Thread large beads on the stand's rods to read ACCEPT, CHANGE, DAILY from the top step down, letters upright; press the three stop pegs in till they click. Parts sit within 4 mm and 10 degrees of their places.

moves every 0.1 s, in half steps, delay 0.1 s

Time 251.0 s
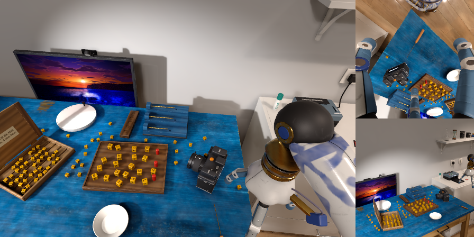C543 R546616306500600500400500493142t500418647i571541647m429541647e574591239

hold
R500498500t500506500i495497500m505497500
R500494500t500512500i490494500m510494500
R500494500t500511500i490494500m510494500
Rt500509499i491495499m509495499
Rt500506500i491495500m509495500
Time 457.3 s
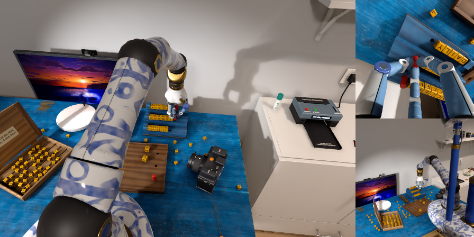C543 R504661432501600501400501509008t500489645i510507646m490506646e481561363

R500522497
R500524497
hold
R500516500
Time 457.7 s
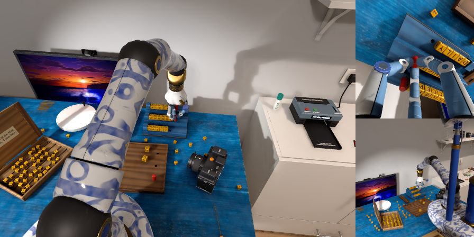C543 R504662432501600502400501509007t500489645i510506645m490505646e481562363

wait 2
R500514500t500515492i480488487m520489486
R500510500t500513493i482489489m518490488
R500506500t500512494i484490490m517491490
R500500500i485491491m516491490
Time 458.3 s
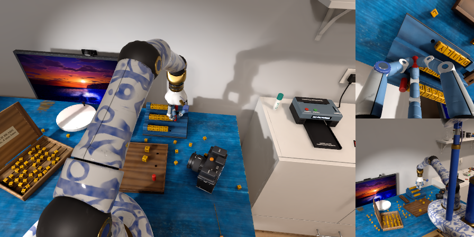C543 R504662432501600501400501509008t500489645i510506645m490506646e481562363

R500498500t500511494m515492491
R500496500t500511495i486491492
Ri486492492m514492492
hold
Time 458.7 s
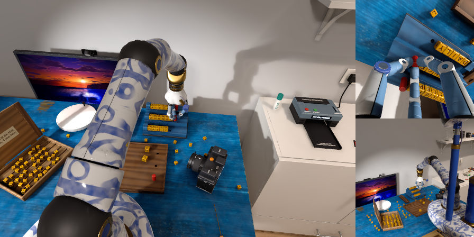C543 R504662432501600501400501509009t500488646i511507646m489506646e481562363

hold
Rt500505497i493496496m507496496
Rt500499500i500499500m501500500
Ri501500500m499500500
Rt500499500i501501500m499501500
Rt500498499i501501499m498501499
Rt500497499i502501499m498501499
Rt500497500i503502500m497502500
Ri502501500
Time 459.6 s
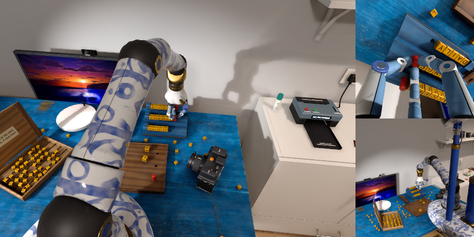C543 R504662432501600501400501509014t500485646i513508646m487507646e481562363

R500494500
R500486500
R500474500m498501500
R500458500t500499500
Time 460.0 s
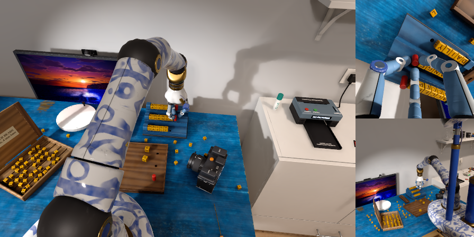C543 R504660432501600501400501509019t500483646i515509646m485508646e481561363

R500460497
R499478496i501500500
R495494478i501500501
R486498454
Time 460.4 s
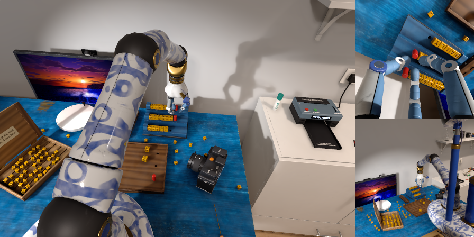C543 R504653431501600501400501509020t500482646i515509646m484509646e480557361

R480496425
R475498400m500500501
R472498387498500501500
R469498384e480434443
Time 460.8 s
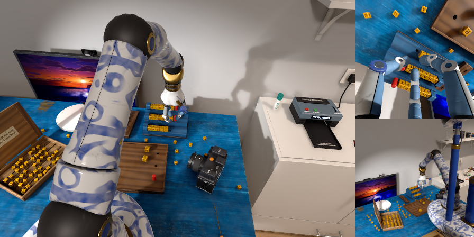C543 R499653416501600502400501509021t500482646i516509647m484509646e478543352

R468498383e477442443
R469498381
R470498383
R470500383496500501500
